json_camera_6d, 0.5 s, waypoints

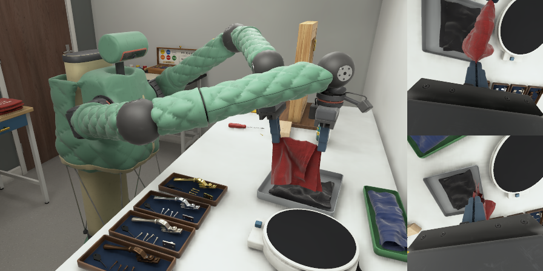R 325 30 831, 0 92 39, -47 34 -81, 2. L 212 7 887, 18 94 29, -47 34 -81, 2. Base. Camera 558, 0 -92 -39
{"right": {"position": [0.325, 0.030, 0.831], "rotation": [0.881, 0.188, -0.435, -0.473, 0.344, -0.811], "gripper": 0.002}, "left": {"position": [0.212, 0.007, 0.887], "rotation": [0.862, -0.009, -0.507, -0.474, 0.343, -0.811], "gripper": 0.002}, "base": [0.000, 0.000, 0.000]}

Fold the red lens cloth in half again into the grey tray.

{"right": {"position": [0.329, 0.038, 0.818], "rotation": [0.881, 0.185, -0.436, -0.474, 0.341, -0.812], "gripper": 0.003}, "left": {"position": [0.217, 0.016, 0.874], "rotation": [0.861, -0.013, -0.508, -0.473, 0.343, -0.812], "gripper": 0.002}, "base": [0.000, 0.000, 0.000]}
